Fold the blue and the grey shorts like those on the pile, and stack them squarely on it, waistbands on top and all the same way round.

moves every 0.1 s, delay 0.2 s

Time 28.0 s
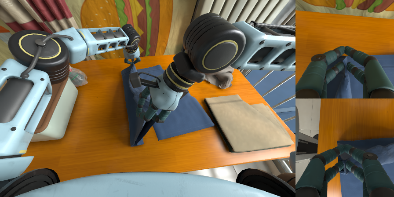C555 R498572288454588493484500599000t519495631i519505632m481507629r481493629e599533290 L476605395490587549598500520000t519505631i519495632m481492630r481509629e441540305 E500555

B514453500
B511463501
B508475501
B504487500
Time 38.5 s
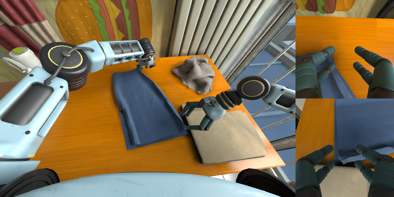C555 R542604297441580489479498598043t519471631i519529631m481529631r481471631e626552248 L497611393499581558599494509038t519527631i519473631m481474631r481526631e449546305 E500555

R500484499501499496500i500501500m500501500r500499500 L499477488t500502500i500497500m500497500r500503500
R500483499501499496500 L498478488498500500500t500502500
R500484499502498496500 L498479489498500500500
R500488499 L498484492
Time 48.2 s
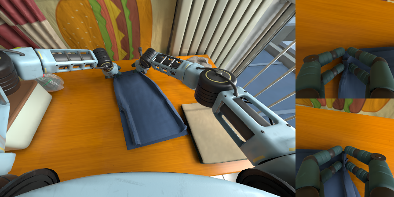C555 R486621395472576559593507536000t519490626i519504624m481507625r481488627e549563304 L448621382494586550597493523000t519510626i519496624m481493625r481512627e409543298 E500555

R499501499t500493504i500513506m500515506r500492505 L502501500t500507504i500487506m500485506r500509505
R498501498t500498501m500510503r500493504 L503501500r500508504
R498501498t500502501i500499501m500499501r500497503 L503502500t500498501i500500501m500500501r500503503
R498502498t500504499i500493498m500491497r500505499 L503503501t500496499i500507498m500508498r500495499
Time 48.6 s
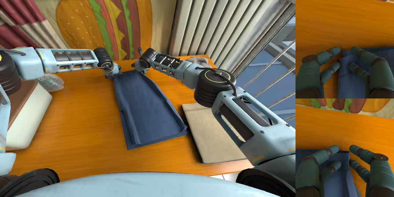C555 R486621395472576559593507536020t519482631i519517631m481520631r481484630e548563304 L448621382494586550597493523020t519519631i519483631m481481631r481516630e409543298 E500555

R497502498t500510496i500484494m500481493r500513494 L503503501t500491497i500515495m500517494r500487495
Rt500516493i500476489m500473488r500522489 Lt500485494i500523490m500525489r500479490
R498502499i500481491m500480491r500519491 L502502500t500489495i500518492m500519491r500482492
R498501498t500496502i500505503m500502501r500498501 Lt500503503i500493504m500494503r500506503
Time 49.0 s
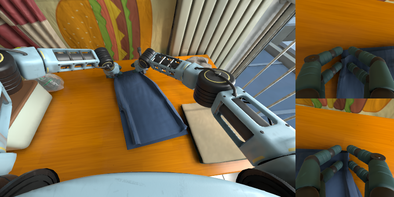C555 R485621394472576559593507536003t519489629i519508628m481510628r481490628e548563304 L449621383494586550597493523004t519512629i519492628m481490629r481510629e410543298 E500555

Rt500502500i500497499m500492497r500508497 L502501500t500500501i500499501m500504499r500496499
R498501498t500498503i500506504m500506502r500493503 L502502500t500501502i500494504m500495502r500505502
R498501498i500503504r500493503 L503502500t500497499i500504499m500507498r500495499
R497501498t500500502i500502503m500505502 L503502500t500498501i500500502m500502501r500500502
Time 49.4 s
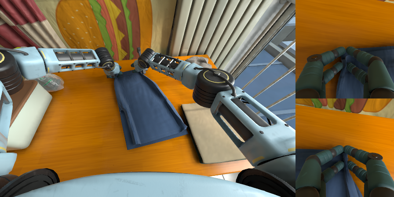C555 R485621394472576559593507536000t519491629i519505627m481510629r481491628e547563304 L449621383494586550597493523000t519510630i519494629m481489630r481509629e410543299 E500555

Rt500503501i500498502 L503502500t500498501i500502501
Rt500504500i500496500 Lt500498501i500501502m500498501r500500502
Rt500505500i500495500m500501500 L502502500t500496500i500503501r500499502
Rt500505500i500495500 Lt500495500i500505500r500499502
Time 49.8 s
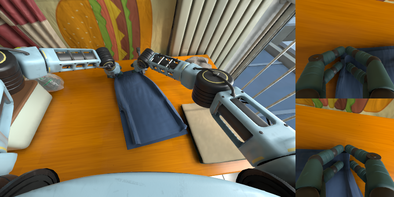C555 R484621394472576559593507536000t519492631i519507631m481515631r481489629e547563304 L450621383494586550597493523000t519508631i519494631m481488631r481508629e411543299 E500555

Rt500506500i500494500 Lt500494500i500506500r500498502
Rt500507499i500494499 Lt500494499i500506499r500498501
Rt500508496i500487494m500490497r500506499 Lt500494499r500497501
Rt500516491i500475485m500478491r500518493 Lt500491496i500514494m500512496r500493497
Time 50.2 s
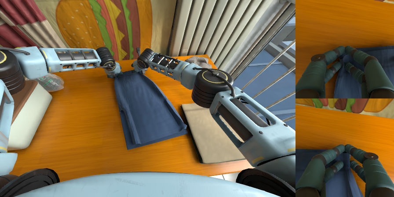C555 R484621394472576559593507536000t519494633i519506633m481516631r481489629e546563304 L450621383494586550597493523000t519506633i519494633m481485632r481505630e411543299 E500555

Rt500523485i500464475m500468483r500527485 Lt500483490i500526484m500525488r500481489
Rt500524484i500463473m500471482r500527483 Lt500475484i500537474m500535479r500471479
Lt500475484i500538472m500536478r500469478
Rt500523485
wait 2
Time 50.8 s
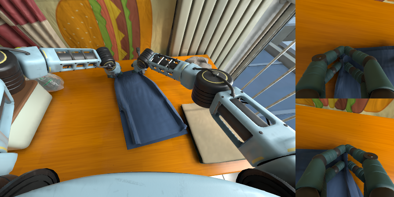C555 R483621394472576559593507536000t519496631i519506633m481510629r481493629e546563304 L451621383494586550597493523000t519504632i519494633m481486631r481504630e411543299 E500555

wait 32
R501493498 L500494499
R501485498500500499500 L500485498
R501476497 L500476498
R501471495 L501470496
R502469493 L502468494
R503470492e513482503 L503469493
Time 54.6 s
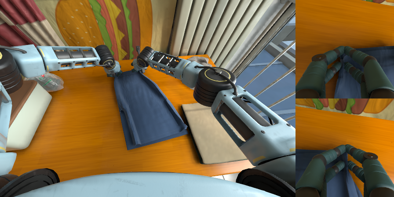C555 R484618393472576558593506536000t519496631i519506633m481510629r481493629e548561303 L451618382494587550597493523000t519504632i519494633m481486631r481504630e411541298 E500555

R503471491 L503470492500500501500
R504471491 L503471491
R504471489 L503470490
R504470489 L503470489
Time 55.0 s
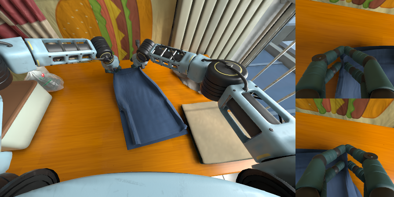C555 R484608392473576559593506536000t519496631i519506633m481510629r481493629e553556305 L451609381494586550597494523000t519504632i519494633m481487631r481504630e408537296 E500555

R504470489 L504470489
R504471489 L503471489e497485493
R504471489 L503471489
R503471489 L503471489
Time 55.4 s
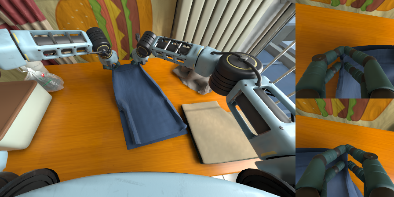C555 R485600389473576559593506536000t519496631i519506633m481510629r481493629e557551305 L452599378493586550597494523000t519504632i519494633m481487631r481504630e406533294 E500555

R503470488 L504471489
R503472489e507486499 L503473489
R503479492e505489499 L503480492
Re502492499
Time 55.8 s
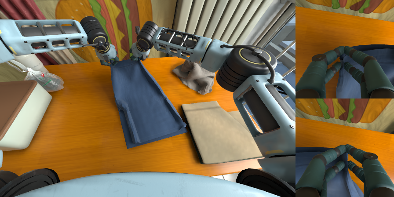C555 R486591386473576559593506536000t519496631i519506633m481510629r481493629e561547305 L453591375493586550597494523000t519504632i519494633m481487631r481504630e405528291 E500555

hold
L501498499
hold
hold
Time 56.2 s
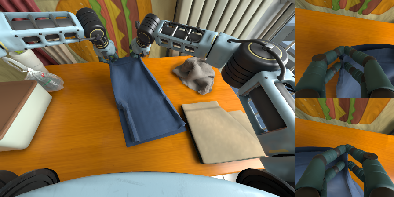C555 R486585384473576559593506536000t519496631i519506633m481510629r481493629e563544305 L453586373493586550597494523000t519504632i519494633m481487631r481504630e405526290 E500555

hold
R501499498
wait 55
R503489492500501500500 L502489492501501500500
R505478484501502500500 L504480486502502500500
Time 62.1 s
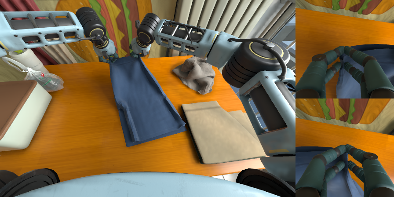C555 R486585384473576559593506536000t519496631i519506633m481510629r481493629e563543305 L453585373493586550597494523000t519504632i519494633m481487631r481504630e405526290 E500555

R507469478 L506471480503502500500
R508465475502503501500 L507467478504503501500
R509465475501503501500 L508467478504503501500
R509465475501503501500 L508467479504503501500
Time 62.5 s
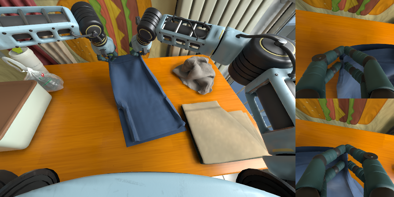C555 R488579380473576560594506534000t519496631i519506633m481510629r481493629e566541304 L454580369494585552598494521000t519504632i519494633m481487631r481504630e403525288 E500555

R510465476501503500500 L508467480503503500500
R509465475501503500500e512480493 L508466480503503500500e496486488
R510464476501504500500 L508466481503503501500
R509464476 L508466481504503501500
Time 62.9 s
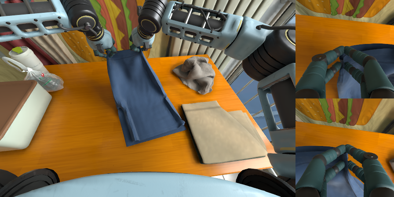C555 R490569373475574562595506531000t519496631i519506633m481510629r481493629e571536303 L457570363496583556598493517000t519504632i519494633m481487631r481504630e400521284 E500555

R510464477501504500500 L508466482504503501500
R509464477501504501500 L508466483504503501500
R509463478501504501500 L508465484504503501500
R509463478501504501500 L508465484504503500500m500535478
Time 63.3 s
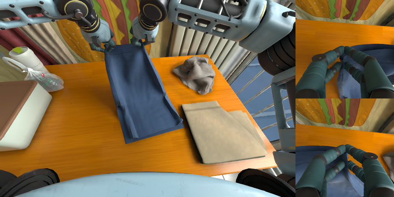C555 R493558366477574564596506528000t519496631i519506633m481510629r481493629e575530301 L459560358497580559599494514000t519504632i519494633m481487631r481504630e399517280 E500555

R510463479501504500500e505481491 L508465485504503500500
R510463479501504500500e505480490 L508465485504504500500
R511463480501504500500 L509464486504504501500
R511463479501504500500 L510464487504504501500
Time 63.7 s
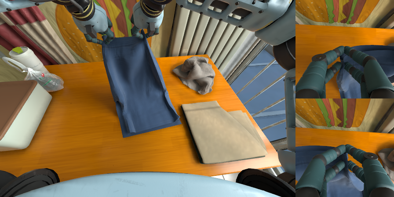C555 R496547359479572566597506524000t519496631i519506633m481510629r481493629e577525298 L461549354499578563599493510000t519504632i519494633m481487631r481504630e398514277 E500555

R511462480501504500500 L511464488504504500500
R512463481501504500500 L511465488504504500500
R512462482501505500500 L512464489504504500500e506488493
R512462482501505500500 L512464490504504500500
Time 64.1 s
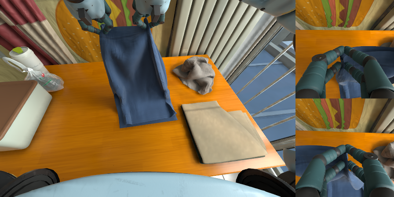C555 R499536354482571567598506520000t519496631i519506633m481510629r481493629e579519295 L464538350501575566600493506000t519504632i519494633m481487631r481504630e399511275 E500555

R513462482501505500500 L513463491504505501500
R512464484501505500500 L512465492504505500500
R509473488 L509474494
L505484496503502500500
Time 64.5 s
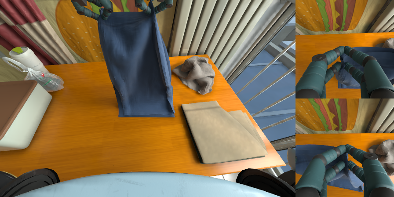C555 R503524348485571569599506515000t519496631i519506633m481510629r481493628e579515292 L468527347504572569600494501000t519504632i519494633m481487631r481504630e401508273 E500555

hold
L501497499501500500500
R501499499
Re501497498
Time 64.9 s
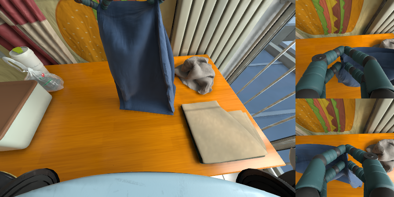C555 R504519346487570570599506513000t519496631i519506633m481510630r481493628e579512290 L469522346506570571600494498000t519504632i519494633m481487631r481504630e402506272 E500555

hold
hold
L500500499
hold
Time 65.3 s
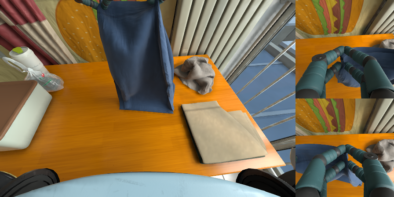C555 R504519346487570570599506513000t519496631i519506633m481510630r481493628e579511290 L470522346506570571600493499000t519504632i519494633m481487631r481504630e402506272 E500555

hold
hold
L500500499
hold
hold
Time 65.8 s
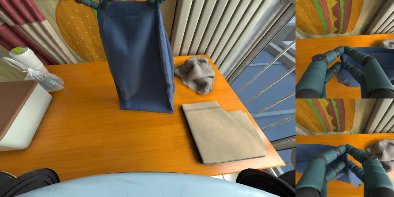C555 R504519346487570570599506512000t519496631i519506633m481510630r481493628e579511290 L469522347506570571600493499000t519504632i519494633m481487631r481504630e402506272 E500555

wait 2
R501496498 L500497499
R501491498e499493500 L500491498e501492500
R500483498e500485501 L500483498e501483500
R500474498e499476501 L500474498e501475500
R500467498e498471500 L500467498e502470500
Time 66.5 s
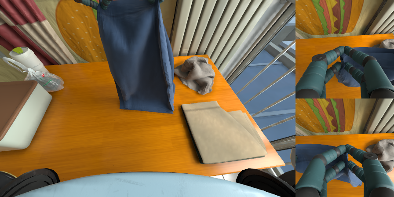C555 R505518346487570570599506512000t519496631i519506633m481510630r481493628e579511290 L469522347506570571600493499000t519504632i519494633m481487631r481504630e402506272 E500555

R501465499e498470500 L500465499e502470501
R501467499e499470500 L501466499e502470501
R501468499e499470500 L501468499e502470501
R500470499e500471500 L501470499e501471501
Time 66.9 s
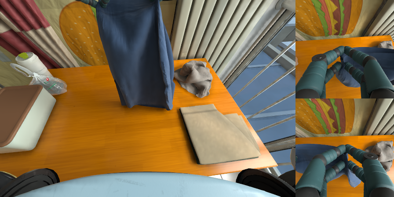C555 R504517346487570570599506512000t519496631i519506633m481510630r481493628e579512290 L469520347506570571600493499000t519504632i519494633m481487631r481504630e402507272 E500555

R500469498e499471500 L501470498e501471501
R500470498e500472501 L500470498e501471501
R501470498e500472501 L500471498e500471501
R501471498e501472501 L500471498e500471501
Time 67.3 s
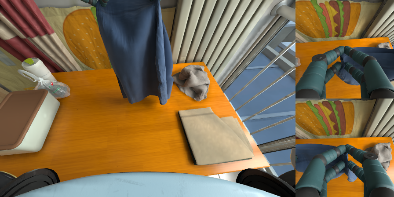C555 R504517346487570570599506512000t519496631i519506633m481510630r481493628e578512289 L469520347506570571600493499000t519504632i519494633m481487631r481504630e403506272 E500555

R501475498e502473501 L501475499e499472501
R501482498e502478501 L501481499e499478501
hold
R501495499
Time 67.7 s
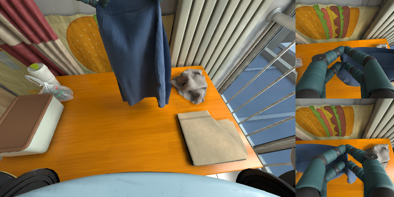C555 R504518346487570570599506513000t519496631i519506633m481510630r481493628e579512289 L469521347506570571600493499000t519504632i519494633m481487631r481504630e402507272 E500555

hold
hold
R500498498 L500499498
hold
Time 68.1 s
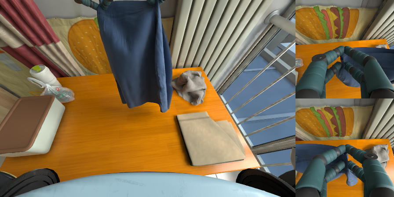C555 R505519346487570570599506512000t519496631i519506633m481510630r481493628e579511290 L469522347506570571600493499000t519504632i519494633m481487631r481504630e402506272 E500555

hold
hold
hold
E500491
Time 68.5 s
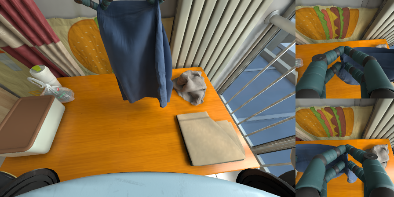C555 R504519346487570570599506512000t519496631i519506633m481510630r481493628e579511290 L469522347506570571600493499000t519504632i519494633m481487631r481504630e402506272 E500555

E500471
E500450
E500445
E500459
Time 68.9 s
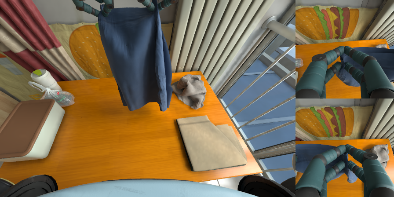C552 R504520346487570570599506513000t519496631i519506633m481510630r481493628e579512289 L469523346506570571600493499000t519504632i519494633m481487631r481504630e402507271 E500552

hold
hold
hold
hold
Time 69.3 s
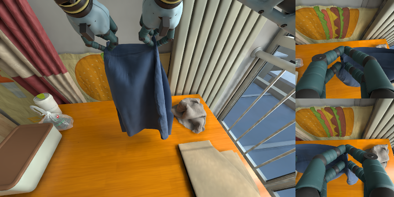C543 R504523344487570570599506513000t519496631i519506633m481510630r481493628e579515287 L469526344506570571600493499000t519504632i519494633m481487631r481504630e402510269 E500542

hold
hold
hold
hold
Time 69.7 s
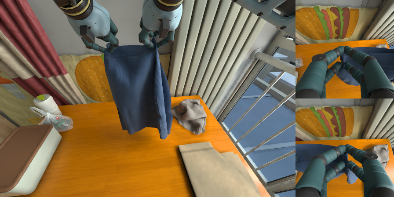C542 R504523343487570570599506513000t519496631i519506633m481510630r481493628e579515287 L469526344506570571600493499000t519504632i519494633m481487631r481504630e402510269 E500542

hold
hold
hold
hold
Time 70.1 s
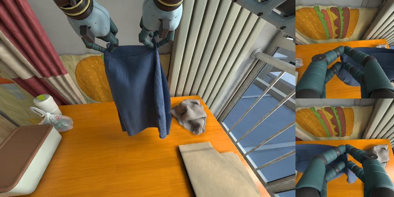C542 R504523343487570570599506513000t519496631i519506633m481510630r481493628e579515287 L469526344506570571600493499000t519504632i519494633m481487631r481504630e402510269 E500542

hold
hold
hold
hold
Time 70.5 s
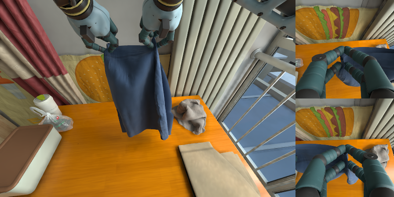C542 R504523343487570570599506513000t519496631i519506633m481510630r481493628e579515287 L469526344506570571600493499000t519504632i519494633m481487631r481504630e402510269 E500542

hold
hold
hold
hold
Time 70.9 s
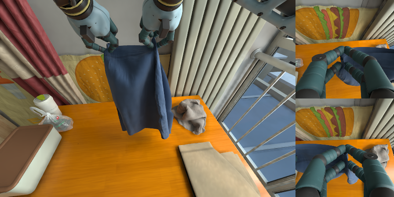C542 R504523343487570570599506513000t519496631i519506633m481510630r481493628e579515287 L469526344506570571600493499000t519504632i519494633m481487631r481504630e402510269 E500542

hold
hold
hold
hold
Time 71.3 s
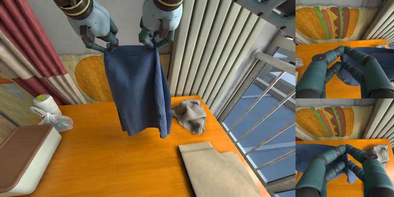C542 R504523343487570570599506513000t519496631i519506633m481510630r481493628e579515287 L469526344506570571600493499000t519504632i519494633m481487631r481504630e402510269 E500542

hold
hold
hold
hold
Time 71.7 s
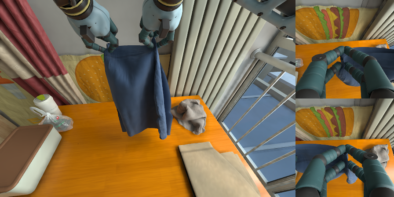C542 R504523343487570570599506513000t519496631i519506633m481510630r481493628e579515287 L469526344506570571600493499000t519504632i519494633m481487631r481504630e402510269 E500542

hold
hold
hold
hold
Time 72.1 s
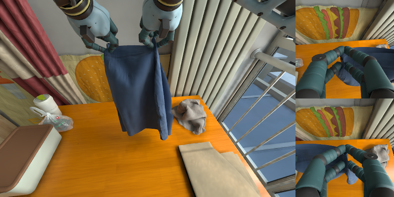C542 R504523343487570570599506513000t519496631i519506633m481510630r481493628e579515287 L469526344506570571600493499000t519504632i519494633m481487631r481504630e402510269 E500542

hold
hold
hold
hold
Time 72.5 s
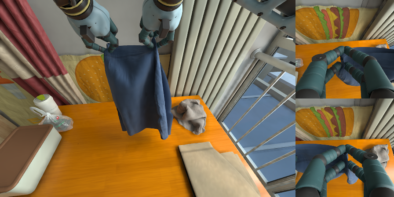C542 R504523343487570570599506513000t519496631i519506633m481510630r481493628e579515287 L469526344506570571600493499000t519504632i519494633m481487631r481504630e402510269 E500542

hold
hold
hold
hold
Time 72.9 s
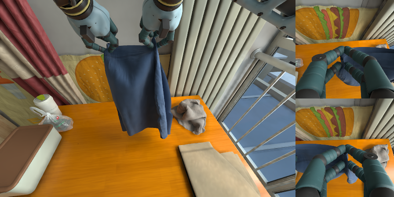C542 R504523343487570570599506513000t519496631i519506633m481510630r481493628e579515287 L469526344506570571600493499000t519504632i519494633m481487631r481504630e402510269 E500542

hold
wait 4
B494495501
B484486503
B473476506
